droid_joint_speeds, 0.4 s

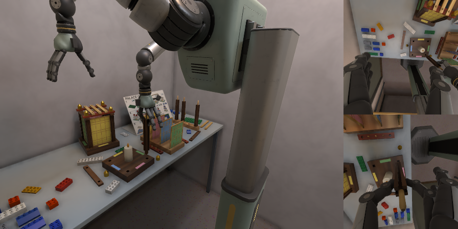R joints 97 0 -118 104 -61 3 13, 386 41 250, -6 0 -100, -100 1 6, 15, tips 0 -19 143, 23 78 145, 0 14 145, -23 78 145. L joints 140 46 -136 109 -73 29 -126, 503 314 497, 1 0 -100, 0 -100 0, 126, tips 0 76 145, 23 -74 147, 0 -74 147, -23 -74 147. Torso joints 915. Base. Camera -227 610 604, 58 -74 -34, -77 -63 4

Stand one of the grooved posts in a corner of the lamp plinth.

[-0.05, -0.03, -0.03, -0.05, 0.02, -0.02, -0.04, 0.99, 0.000, -0.033, 0.024, 0.000, -0.012, 0.005, 0.000, 0.043, 0.040, 0.000, -0.010, 0.007, 0.00, 0.00, 0.00, 0.00, 0.00, 0.00, 0.00, 0.00, 0.000, 0.000, 0.000, 0.000, 0.000, 0.000, 0.000, 0.000, 0.000, 0.000, 0.000, 0.000, 0.000, 0.000, 0.000, 0.000]
